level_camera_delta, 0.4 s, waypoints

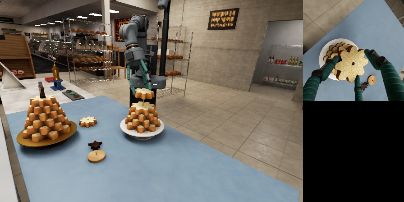R -28 207 747, 31 89 -33, 60 -45 -66, 82. Camera 1249, 2 33 94, 100 -6 0

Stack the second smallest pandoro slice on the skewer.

R500545500500500500499
